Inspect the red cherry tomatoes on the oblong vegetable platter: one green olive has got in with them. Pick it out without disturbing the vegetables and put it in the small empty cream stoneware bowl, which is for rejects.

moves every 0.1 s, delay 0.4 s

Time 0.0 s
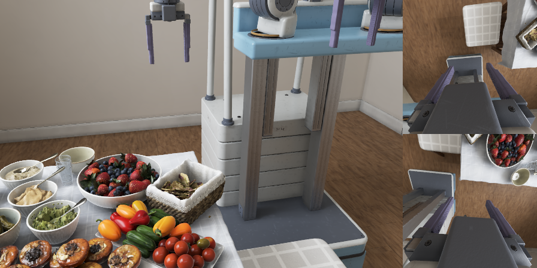C525 R478558482500600500403500477080e526442504 L583541451500600500403500477080e620446506

hold
R502503492500504500500
R504507480500511500500
R507512464500518500500
R510517450500522500500
R512520439500524500500
R514523433500524500500
R515524430500524500500
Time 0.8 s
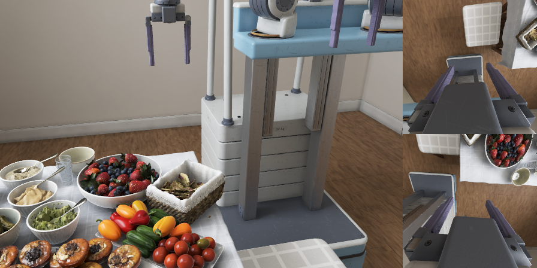C525 R479559479500600500401500483080e525442503 L583541451500600500403500477080e620446506

R515524429499524500500
R515524428499524500500
R515524428499525500488
R515524427499525500500
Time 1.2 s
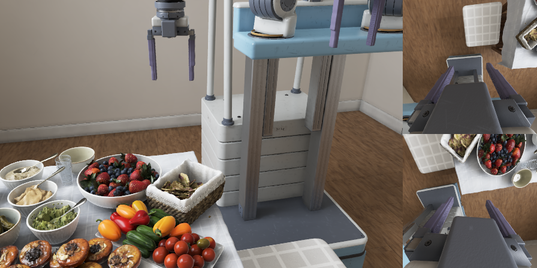C525 R483566459500600501401500510080e520447490 L583541451500600500403500477080e620446506

R515525427499525500490
R515525428499524500500
R515525428499524500490
R515524428499524500500
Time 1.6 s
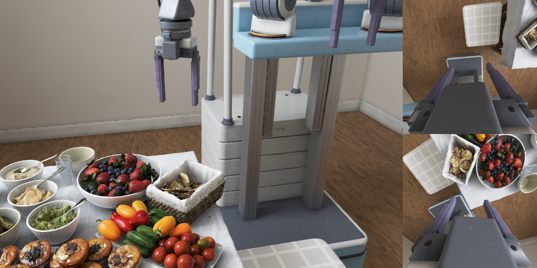C525 R487572439500600501405500532068e518452479 L583541451500600500403500477080e620446506

R515524428499524500490
R515525428500524500500
R515527429500524500490
R515531431500524500500
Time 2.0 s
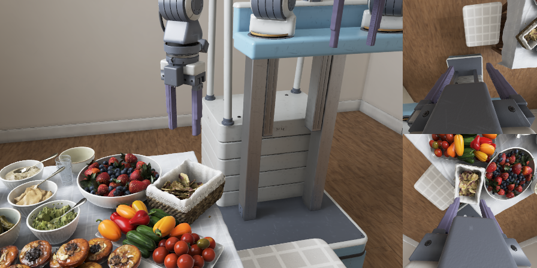C525 R492580417500600501417500555048e518463464 L583541451500600500403500477080e620446506

R514536434499524500500
R512539443499524500500
R509540454499524500500
R507535467499523501500
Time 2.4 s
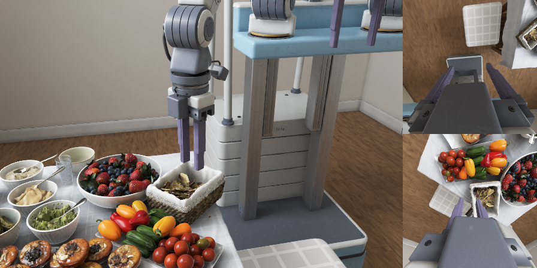C525 R497587395500600501433499574028e520477450 L583541451500600500403500477080e620446506

R504528478499520501497
R502518487499515501497
R501510494
R500504498499504500500
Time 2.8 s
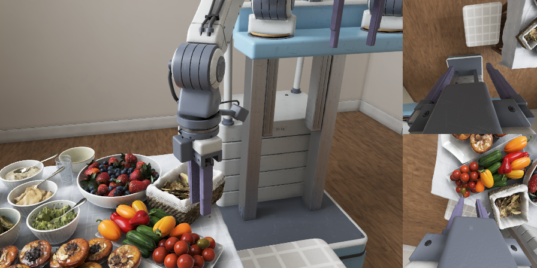C525 R500599378500600501454499589028e522498440 L583541451500600500403500477080e620446506

R500501499
hold
hold
hold
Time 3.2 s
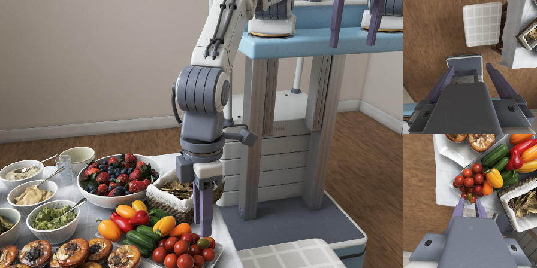C525 R501605374500600501468499595025e522509437 L583541451500600500403500477080e620446506

R501507500
R501513501
R502519501
R501519500
R501517500
R501514500
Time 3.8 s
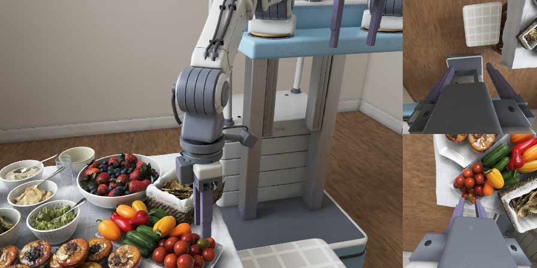C525 R501606374500600500469500595025e522510437 L583541451500600500403500477080e620446506

R500510500
R500506500
hold
hold
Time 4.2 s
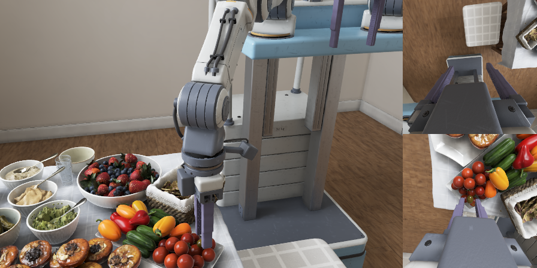C525 R502612374500600500469500595025e522514436 L583541451500600500403500477080e620446506

hold
R500500500500500500497
hold
R500500500500500500497
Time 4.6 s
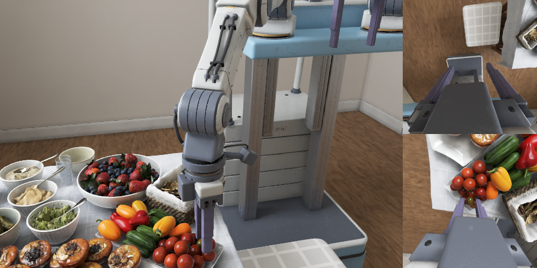C525 R502614374500600500469500595025e522516436 L583541451500600500403500477080e620446506

hold
R500500500500500500497
hold
R500500500500500500497
hold
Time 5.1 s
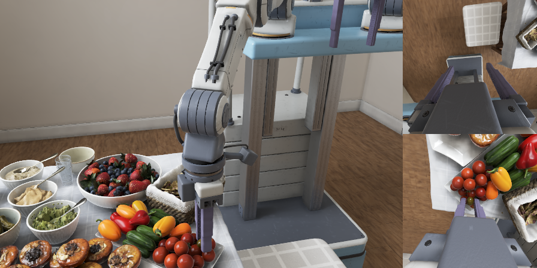C525 R502614374500600500469500595020e522516436 L583541451500600500403500477080e620446506

hold
hold
R500494500
R500487500
R500476500
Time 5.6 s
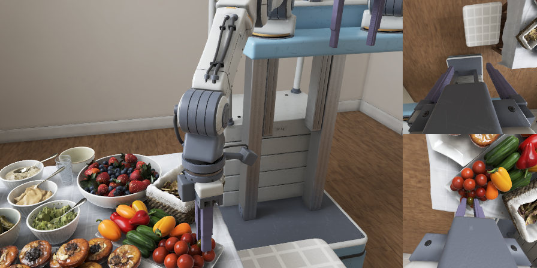C525 R502614374500600500469500595016e522516436 L583541451500600500403500477080e620446506

R499466501
R496455504
R490448510
R479450521
R467459533
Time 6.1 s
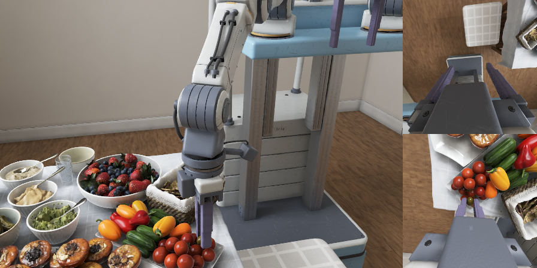C525 R502610374500600500469500595016e522511437 L583541451500600500403500477080e620446506

R457473543
R450486549
R448494552
R447498554
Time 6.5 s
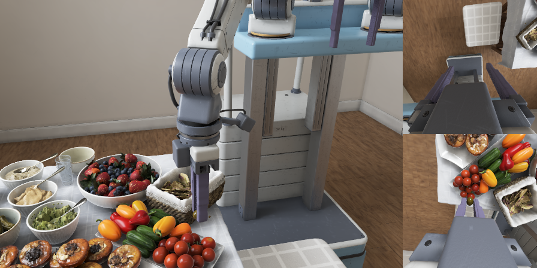C525 R499597376500600500469500595016e521501439 L583541451500600500403500477080e620446506

R446499554
R446499554
R446500554
R446500553
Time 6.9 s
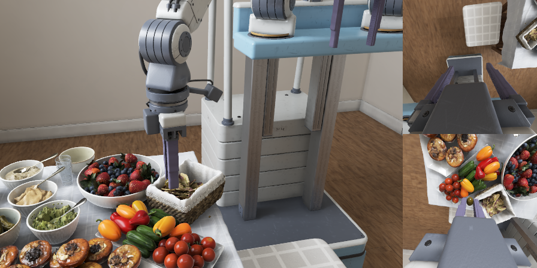C525 R485590390500600500469500595016e514489446 L583541451500600500403500477080e620446506

R446500553
R446500553
R446499553
R446500553
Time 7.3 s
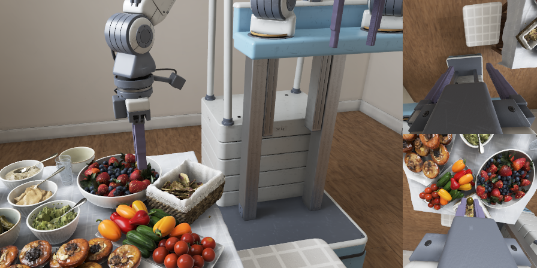C525 R468590406500600500469500595016e504484455 L583541451500600500403500477080e620446506

R446500553
R446501554
R446504553
R448510552
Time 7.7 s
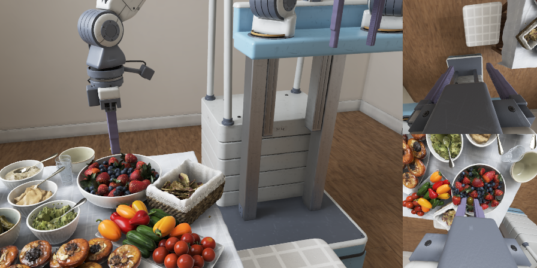C525 R452590422500600500469500595016e495484464 L583541451500600500403500477080e620446506

R453516547
R461521540
R471521529
R481518519
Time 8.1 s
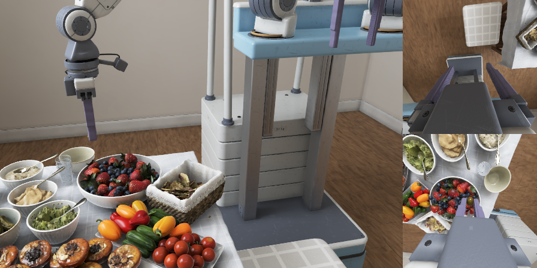C525 R433591440500600500469500595016e484489475 L583541451500600500403500477080e620446506

R489512511
hold
hold
hold
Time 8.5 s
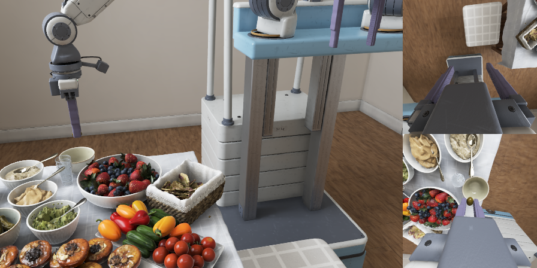C525 R422596451500600500469500595016e478495479 L583541451500600500403500477080e620446506

hold
R500512499
R500525499
R500539499
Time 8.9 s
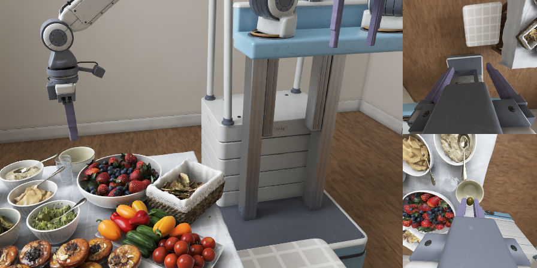C525 R419599454500600500469500595016e477499481 L583541451500600500403500477080e620446506

R500546499
R500543500
R500538500
R500527500
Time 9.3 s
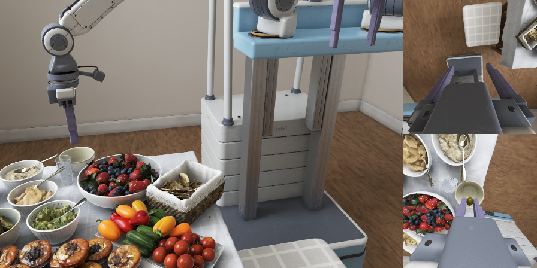C525 R419603453500600500469500595016e476500480 L583541451500600500403500477080e620446506

R500519500
hold
R500505500
hold
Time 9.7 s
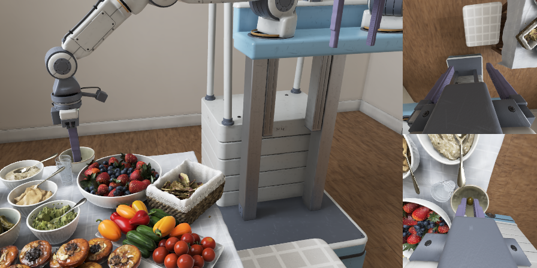C525 R419617453500600500469500595016e474513479 L583541451500600500403500477080e620446506

hold
hold
R501500500500500500508
hold
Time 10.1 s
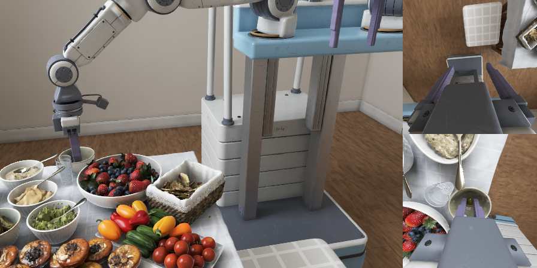C525 R419619453500600500469500595016e474515479 L583541451500600500403500477080e620446506

hold
hold
R500498500
R500491500
R500481500
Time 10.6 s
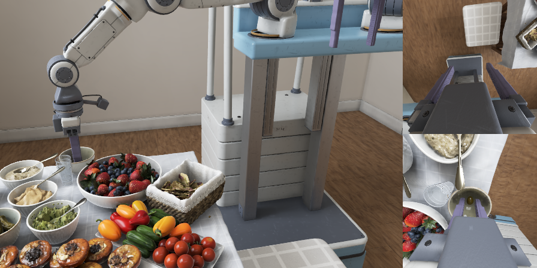C525 R419619453500600500469500595024e474515479 L583541451500600500403500477080e620446506

R499466500
R499452500
R500439500
R501432500500500500523
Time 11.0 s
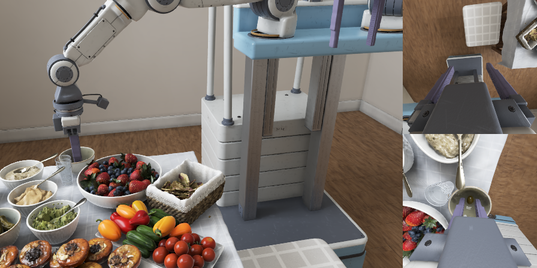C525 R419618453500600500469500595024e474514479 L583541451500600500403500477080e620446506

R501432500
R501439500500500499540
R500451501500500499532
R500464501
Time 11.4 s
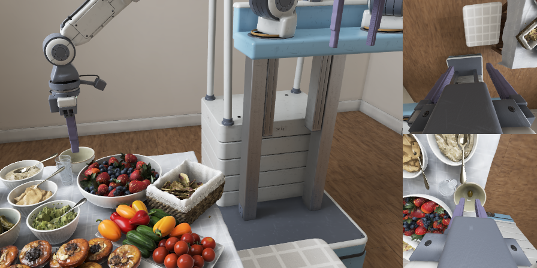C525 R419604453500600500469500595025e475504480 L583541451500600500403500477080e620446506

R500478501
hold
hold
hold
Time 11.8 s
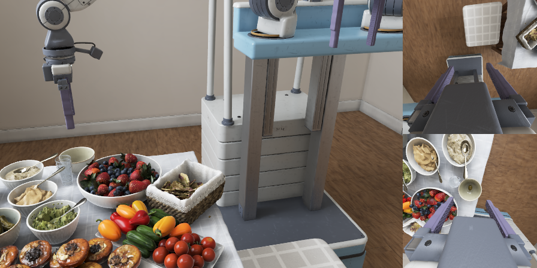C525 R419586453500600500469500595079e479492482 L583541451500600500403500477080e620446506

hold
hold
hold
hold
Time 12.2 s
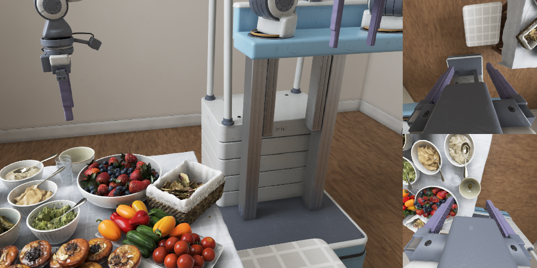C525 R419582453500600500469500595079e480489482 L583541451500600500403500477080e620446506

hold
hold
hold
hold
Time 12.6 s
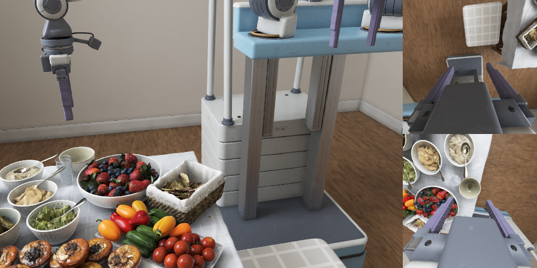C525 R419582453500600500469500595079e480489482 L583541451500600500403500477080e620446506

hold
hold
hold
hold
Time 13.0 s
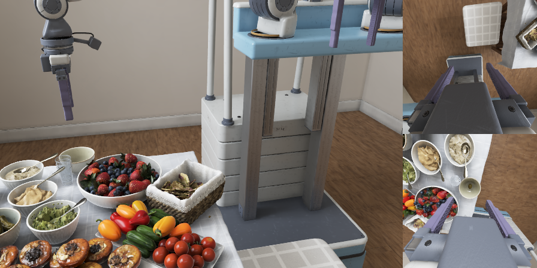C525 R419582453500600500469500595079e480489482 L583541451500600500403500477080e620446506

done
